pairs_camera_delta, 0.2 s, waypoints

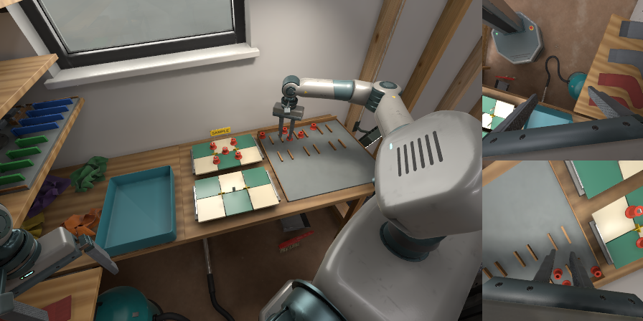R 216 -120 1087, 5 70 72, -92 -25 31, 36. L -339 274 467, 6 71 70, -76 49 -43, 128. Base. Camera 817, -6 -71 -70

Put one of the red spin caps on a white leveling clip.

R: position x=+29 y=-44 z=+49 rotation rx=-0.9 ry=-8.1 rz=-8.8 | L: position x=+0 y=+0 z=+0
